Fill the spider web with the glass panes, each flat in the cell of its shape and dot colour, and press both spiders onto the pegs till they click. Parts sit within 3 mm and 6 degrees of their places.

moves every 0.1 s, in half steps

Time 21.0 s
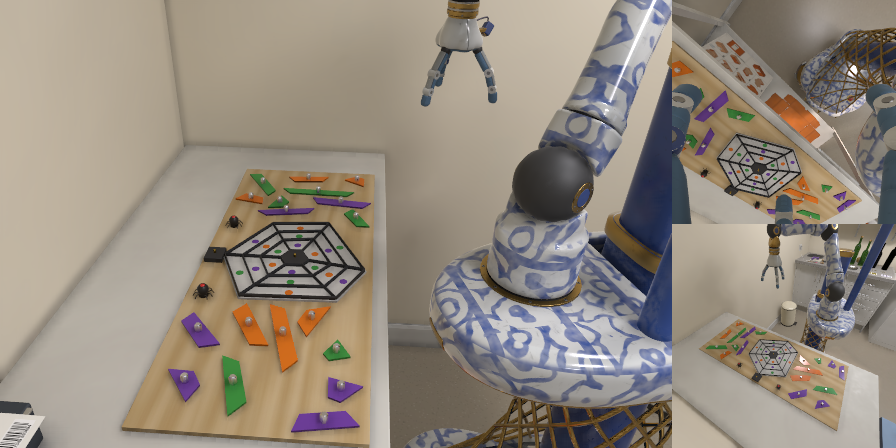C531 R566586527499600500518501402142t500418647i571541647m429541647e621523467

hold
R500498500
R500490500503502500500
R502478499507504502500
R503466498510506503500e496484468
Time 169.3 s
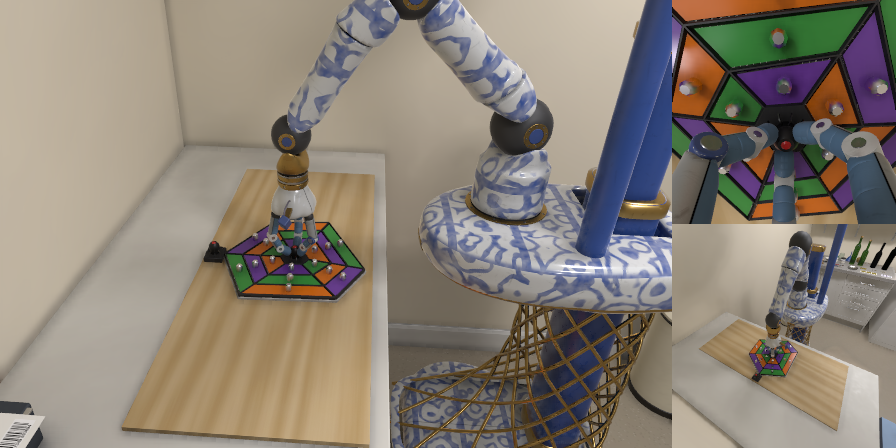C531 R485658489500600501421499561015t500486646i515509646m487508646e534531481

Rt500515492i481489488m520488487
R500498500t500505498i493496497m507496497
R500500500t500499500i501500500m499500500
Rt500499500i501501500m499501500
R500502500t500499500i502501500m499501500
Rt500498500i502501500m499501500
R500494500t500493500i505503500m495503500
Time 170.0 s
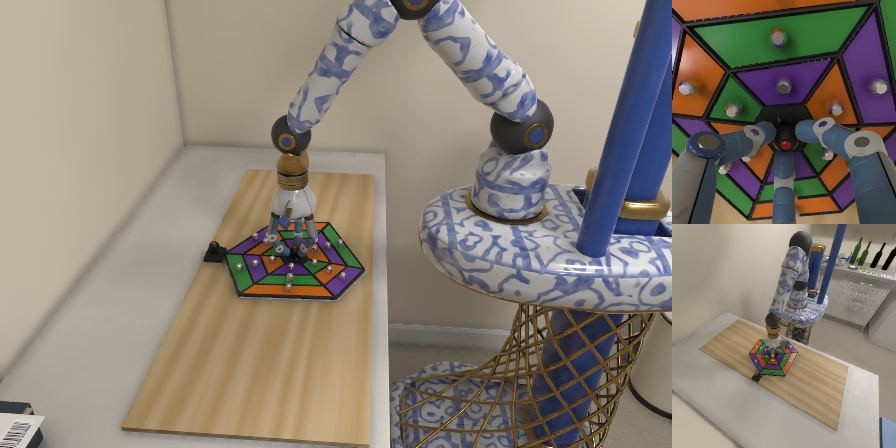C531 R485658489500600501421499561021t500483647i517510646m484509647e534531481

R500474500t500487499i509505500m490506499
R502450501t500490500i507504501m491505500
R504424511
R508408525
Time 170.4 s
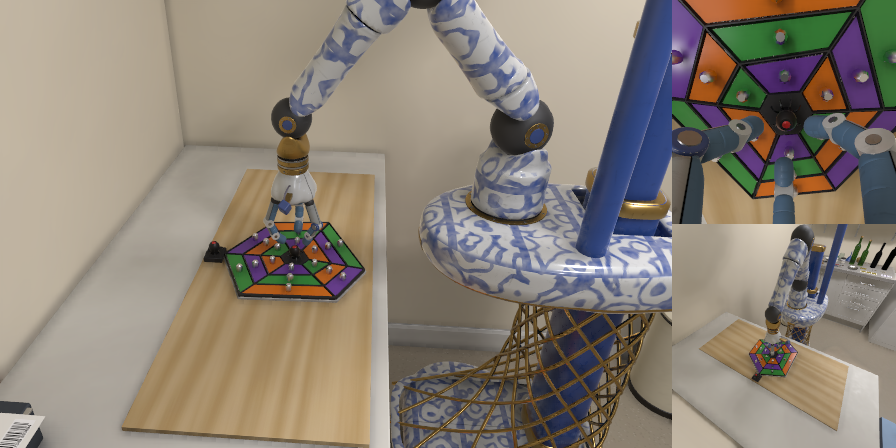C531 R485647490500600501421499561041t500472646i525514647m476514646e540525481

R520418558
R531440592
R539470617498500499500
R542492629
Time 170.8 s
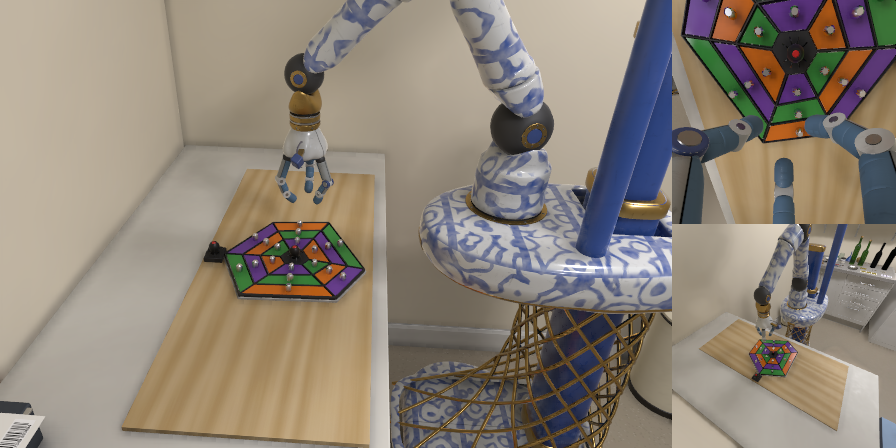C531 R491634508500600501421499561042t500471646i525514647m475514646e550518490

R544500633
R544500630500500500500
R540500620
R534500602500500500500
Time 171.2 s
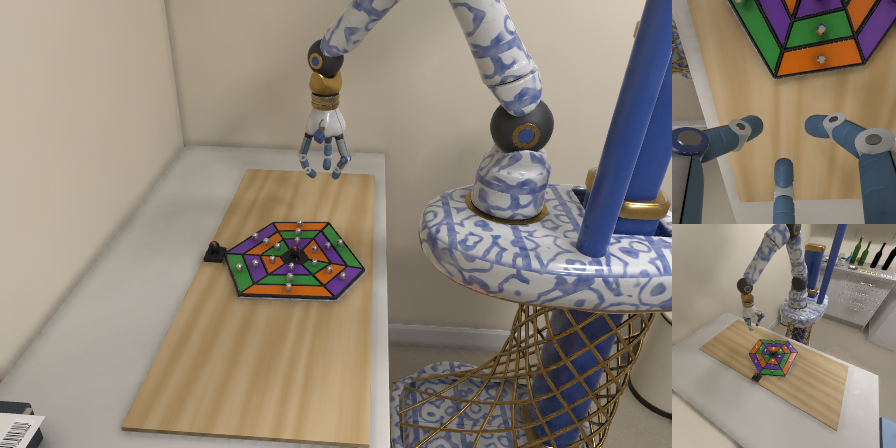C531 R501634536500600500421500561042t500471646i525514647m475514646e551517502

R524500569
R514500534
R504500514
hold
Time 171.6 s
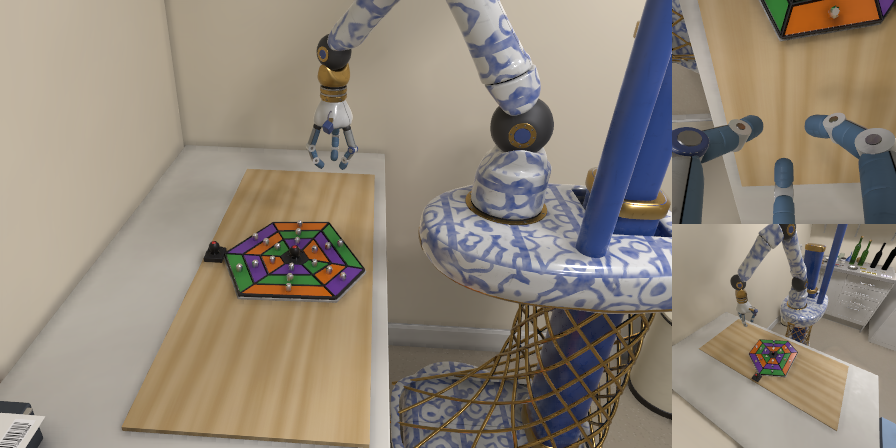C531 R504634546500600500421500561042t500471646i525514647m475514646e551518506

hold
hold
hold
hold
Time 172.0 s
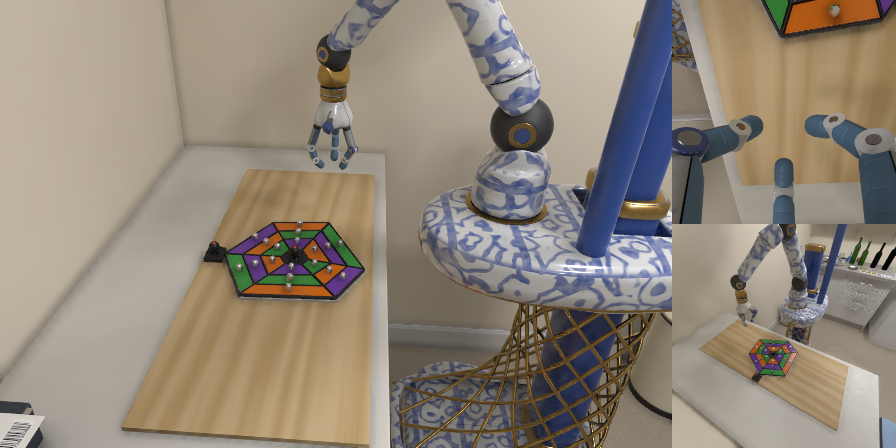C531 R504634546500600500421500561042t500471646i525514647m475514646e551518506

hold
hold
hold
hold
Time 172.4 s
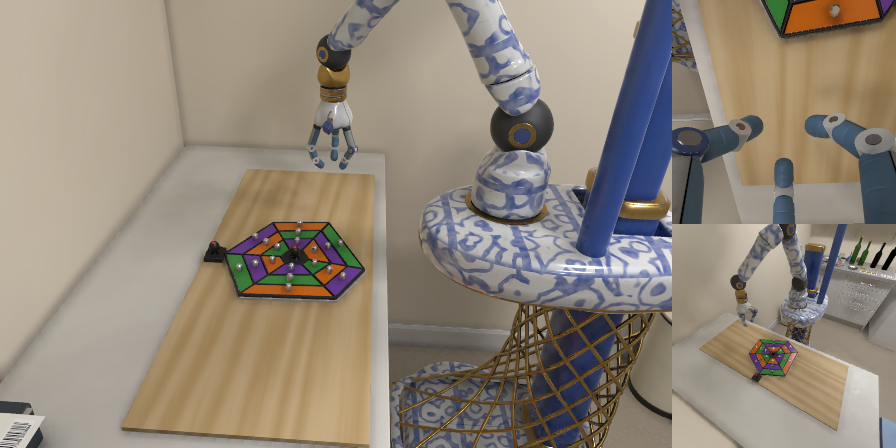C531 R504634546500600500421500561042t500471646i525514647m475514646e551518506

hold
hold
hold
hold
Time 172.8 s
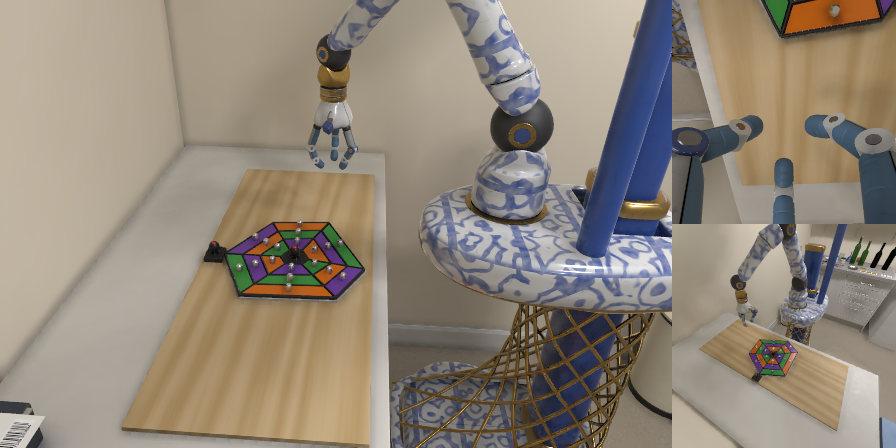C531 R504634546500600500421500561042t500471646i525514647m475514646e551518506

done
